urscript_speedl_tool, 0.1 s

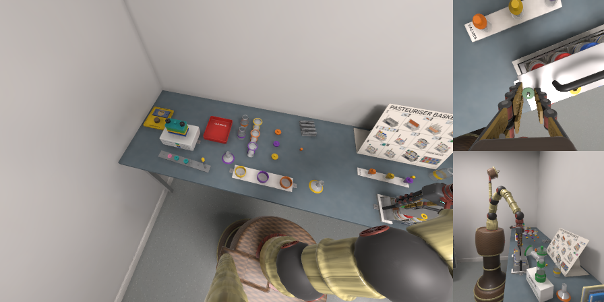R 795 772 143, 0 100 0, 83 0 -55, 22. Base. Camera 893, 0 88 47, 100 0 0

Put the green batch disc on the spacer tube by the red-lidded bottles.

speedl(in_tool([0.002, -0.010, -0.002, 0.00, 0.00, 0.00]), a=5)
rq_move(183)
set_base([0.000, 0.000, 0.00])
